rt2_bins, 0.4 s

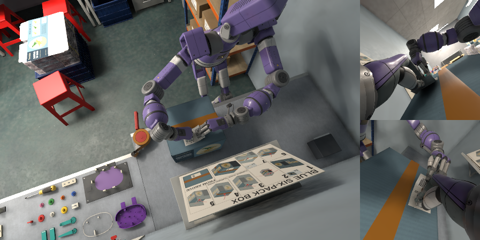R 454 -399 1064, -2 0 -100, 19 98 0, 0, tips 14 43 124, 22 50 126, 4 49 124, -13 51 122. L 467 -317 1089, 0 -75 -67, 0 67 -75, 0, tips 15 -42 124, 21 -52 125, 4 -53 125, -13 -48 120. Base. Camera 739 -450 2097, -34 5 -94, 35 93 -8

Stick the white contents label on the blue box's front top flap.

0 128 128 125 128 128 128 254 128 128 128 128 128 128 128 128 128 128 128 128 128 128 128 128 128 128 255 127 137 131 129 120 131 128 125 129 128 127 128 128 128 128
